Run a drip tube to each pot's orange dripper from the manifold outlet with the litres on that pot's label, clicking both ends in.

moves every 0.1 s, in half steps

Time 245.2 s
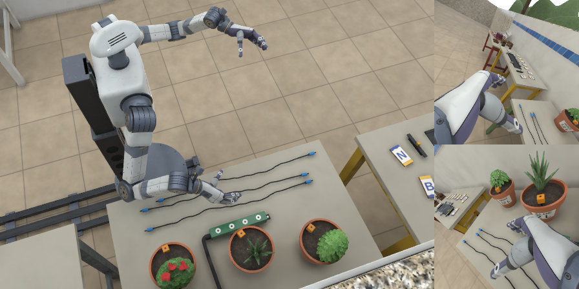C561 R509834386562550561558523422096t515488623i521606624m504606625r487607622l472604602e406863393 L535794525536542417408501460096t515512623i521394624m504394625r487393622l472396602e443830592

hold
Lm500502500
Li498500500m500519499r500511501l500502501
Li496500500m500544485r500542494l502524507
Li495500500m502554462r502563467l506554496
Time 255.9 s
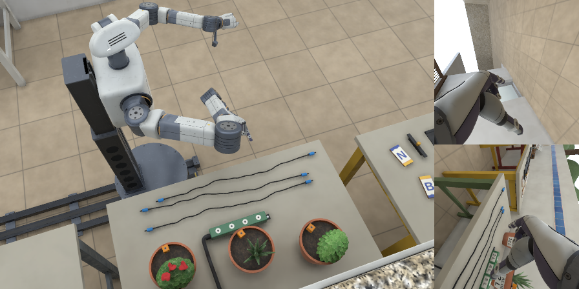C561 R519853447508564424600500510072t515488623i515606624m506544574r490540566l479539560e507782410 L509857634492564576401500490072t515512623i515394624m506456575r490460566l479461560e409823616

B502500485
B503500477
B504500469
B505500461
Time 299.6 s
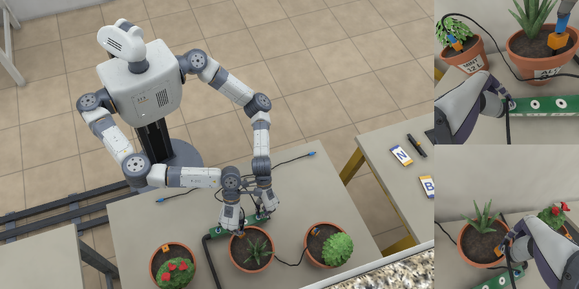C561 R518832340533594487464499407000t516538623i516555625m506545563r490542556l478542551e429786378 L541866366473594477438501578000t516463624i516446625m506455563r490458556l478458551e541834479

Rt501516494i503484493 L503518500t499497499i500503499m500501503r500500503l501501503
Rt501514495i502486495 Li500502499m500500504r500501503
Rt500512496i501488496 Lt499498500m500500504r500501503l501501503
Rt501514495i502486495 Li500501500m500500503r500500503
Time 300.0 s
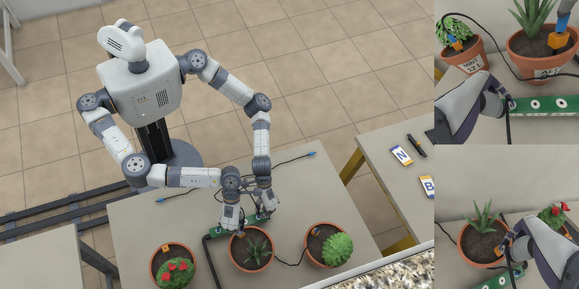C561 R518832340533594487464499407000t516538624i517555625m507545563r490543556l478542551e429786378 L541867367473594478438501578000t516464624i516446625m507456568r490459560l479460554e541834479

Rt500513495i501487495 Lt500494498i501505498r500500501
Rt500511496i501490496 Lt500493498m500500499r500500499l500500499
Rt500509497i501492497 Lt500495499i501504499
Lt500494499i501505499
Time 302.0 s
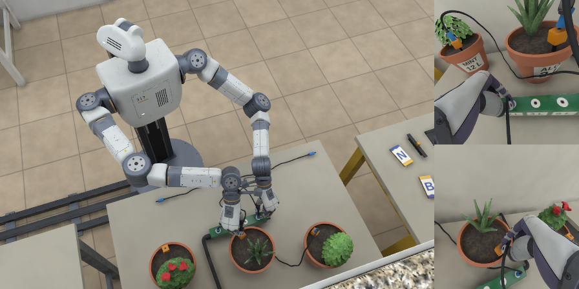C561 R519833340533593486464499407000t515541623i517555625m507544565r490542558l479541552e430787378 L541868367473593476438502578000t517464625i516445626m507456572r490459564l478460558e541835479

R504536495t501502499i500495498m500500501 Li500502499
R502536494t501501500i500496499m500500501 L500538497m500500501
R499528494l500500501 L501532496
R501518496t501506499i500493498 L501514496
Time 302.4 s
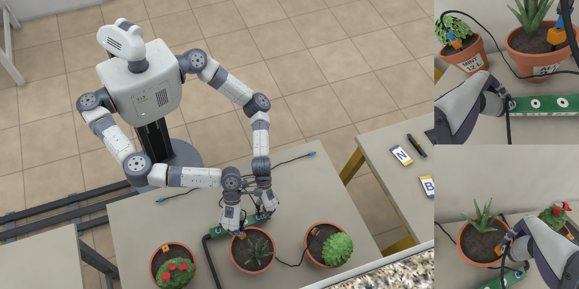C561 R519833340533593486464499407000t515540623i518554625m506544566r490542559l479541554e430787378 L541868367473593476438502578000t517464625i516445626m507456572r490459564l478460558e541835479

R502512494m500500499r500501499l500500499 L501506496
R502512494t501504499i500495498 L500506497
R498512499t500502499i499496499 Lt499496499
Ri499497499m500500501r500499501l500500501 Li500502500
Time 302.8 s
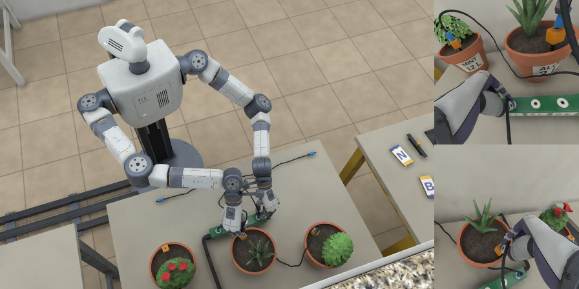C561 R520832339533594487464499407000t515540624i517554625m507544565r490543558l478541553e431787378 L541868366473594478438500578000t516464625i516445625m507456573r490459564l478460558e541835479

Rt500501500i499498499m500500502r500499502
Rt501501500m500500503r500499503l501499502
Rt500501500i500499500m500500503l501499502
Rm500500503r500499502l501499502
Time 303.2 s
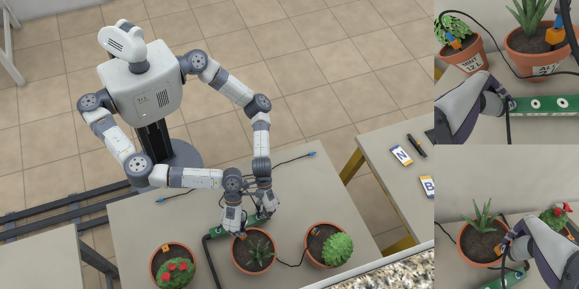C561 R520832339533594487464499407000t516539624i517555625m507544569r490541561l479540555e431787379 L541868366473594478438500578000t516464625i516446626m507456573r490459564l478460558e541835479

Rt499500500r500499502l500500502
Rm500500502
Rr500500502l500500501
R497512500l500500501 L498506499
R497508500t499500500i499500500m500500501 L500504500
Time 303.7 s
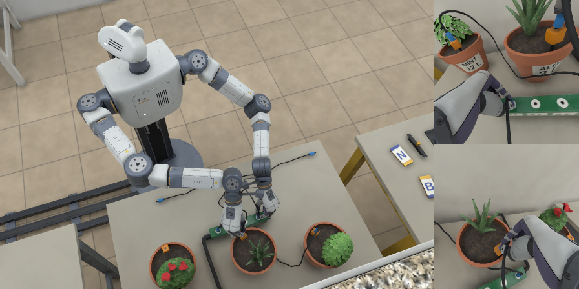C561 R520832339533594487464499407000t516539624i517554625m507544571r490540563l479539557e431787379 L541868366473594478438500578000t516464625i516446626m507456573r490459564l478460558e541835479

R499506502t499496500i499505500m500500501r500500501l500500501 L500502500t499501499i500497500r500500501l501501501
R499502502t499489500i498511500m500500502r500500502l500500501 L500498500t499508499i499489500m500500501r500500502l501500501
R498500503t499487500i498514500m500500502l500500502 L502494501t499511499i499486499m500500502l500500501
R496492502t500489500i499512500 L506488505i499488500l500500501
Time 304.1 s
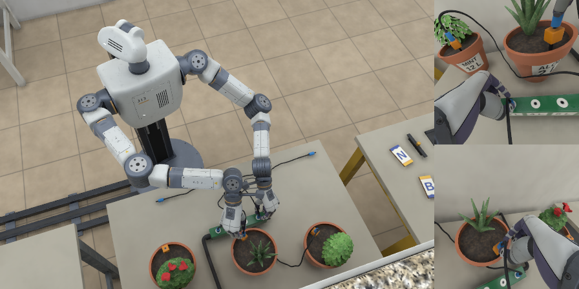C561 R520832339532594487464500407009t515530624i515564625m507544573r490540566l478539559e431787379 L541867366473594479438500578010t515471624i516437626m507456574r490459566l479461559e541835479

R492486504t500493500i499506500l501500501 L513482510
R485480506t500496500i500501500 L516478512i500498500e514484511
R481478508t500498500 L517478514
R479478507t500501500 L516482512
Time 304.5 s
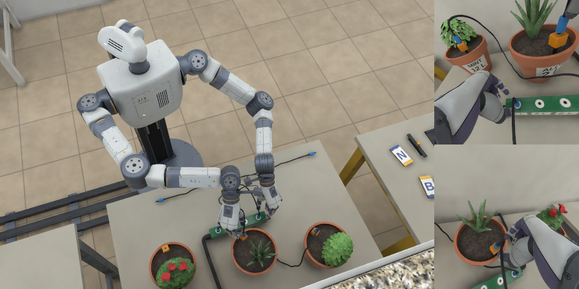C561 R517829340532594487464500407019t515523624i515569625m507544574r490540566l479539560e428785377 L544863369473594478437500578017t515476624i515431625m507456575r490459566l479461560e544832481

R482484506 L509488507
R489490504 L505494504
R496496502
hold
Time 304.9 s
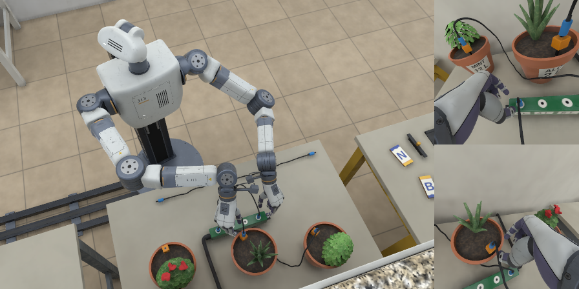C561 R515826341532594488464500407017t515524624i515569625m507544574r490540566l479539560e425783375 L545862370473594479438500578017t515476624i515431625m507456575r490459566l479461560e544831482

hold
hold
hold
hold
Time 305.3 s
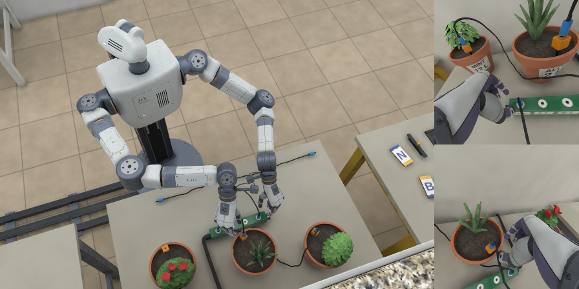C561 R515826341532594488464500407017t515524624i515569625m507544574r490540566l479539560e425783375 L545862370473594479438500578017t515476624i515431625m507456575r490459566l479461560e544831482

hold
hold
hold
hold
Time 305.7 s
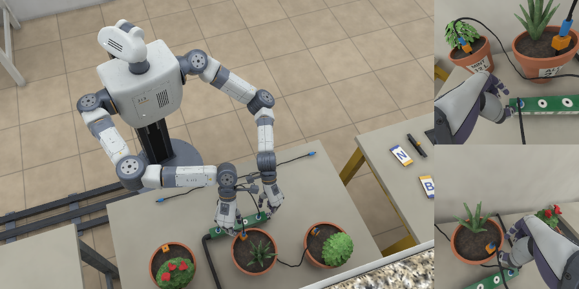C561 R515826341532594488464500407017t515524624i515569625m507544574r490540566l479539560e425783375 L545862370473594479438500578017t515476624i515431625m507456575r490459566l479461560e544831482

hold
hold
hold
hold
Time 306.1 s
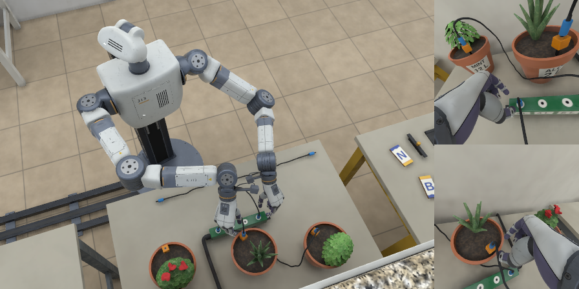C561 R515826341532594488464500407017t515524624i515569625m507544574r490540566l479539560e425783375 L545862370473594479438500578017t515476624i515431625m507456575r490459566l479461560e544831482

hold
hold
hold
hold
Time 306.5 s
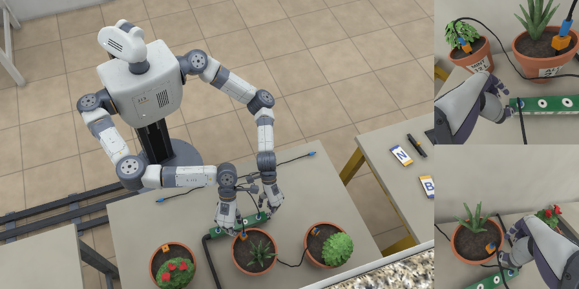C561 R515826341532594488464500407017t515524624i515569625m507544574r490540566l479539560e425783375 L545862370473594479438500578017t515476624i515431625m507456575r490459566l479461560e544831482

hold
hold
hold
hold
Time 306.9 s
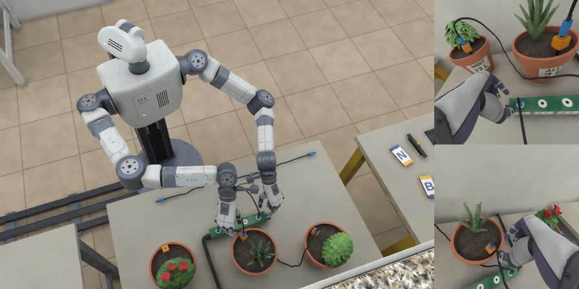C561 R515826341532594488464500407017t515524624i515569625m507544574r490540566l479539560e425783375 L545862370473594479438500578017t515476624i515431625m507456575r490459566l479461560e544831482

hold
L500498500t500499500i499501500
L500488500t500495500i499505500
L500474500500502500500i500505500
L498452499499504502500t500496500i501505500
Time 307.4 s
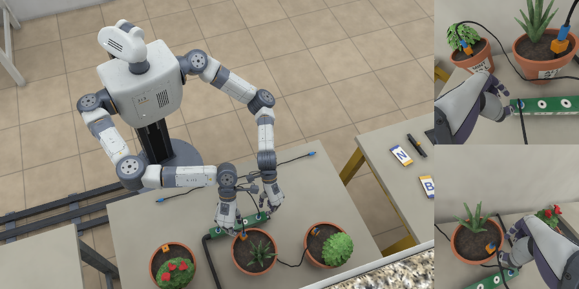C561 R515826341532594488464500407017t515524624i515569625m507544574r490540566l479539560e425783375 L545859370473594479438500579011t515471624i515435625m507456574r490459566l479461560e545831481

L496432492498504503500t500497500i500505500
L495418478498504503500t500497500i500503500
L495420461498504503500t500499500
L501438437498504503500t501492498i502509497m500500498r500500499l500500499
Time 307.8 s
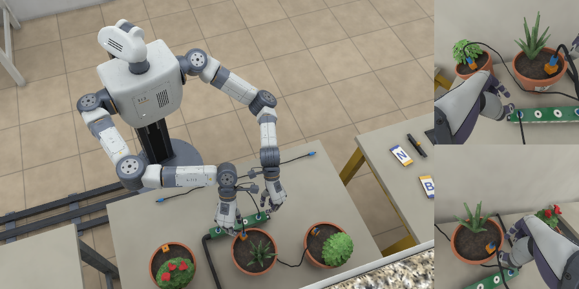C561 R515826341532594488464500407017t515524624i515569625m507544574r490540566l479539560e425783375 L544843364470593478440500580006t515469624i515439625m507456574r490459566l479461560e546825476

L506462418496504505500t501497499i501505499m499500500r500501500l501500500
L516488403498504503500t501490497i502510497m500500498r500500498l500500498
L522506398498504503500t501485495i502514494m500500497r500500497l501500497
L524516405498504503500t499504502i498493502m500500501r500500501l500500501
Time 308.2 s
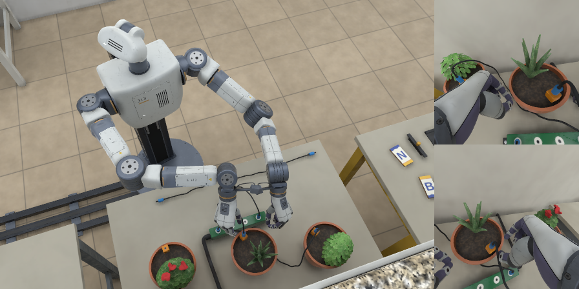C561 R515826341532594488464500407017t515524624i515569625m507544574r490540566l479539560e425783375 L547841345466592478443499582000t516460622i517449622m506456572r490460563l479461557e539819458

L524518417496504502500i498490503m500500502l500500502
L521514441496502502500
L514512463497502500500
L508508483
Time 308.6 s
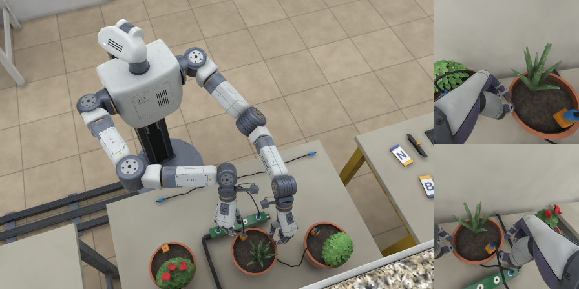C561 R515826341532594488464500407017t515524624i515569625m507544574r490540566l479539560e425783375 L550843335464591477445500583004t515467624i516440625m506456574r490460566l478461559e531812445

hold
L501500498
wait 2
L500502500
L500506500
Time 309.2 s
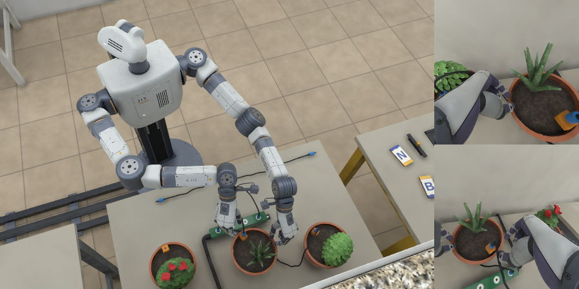C561 R515826341532594488464500407017t515524624i515569625m507544574r490540566l479539560e425783375 L551844334465591477445500583005t515467625i515440625m506456574r490460566l478461559e530812444

L500510500
L500514500
L500514500
L500514500
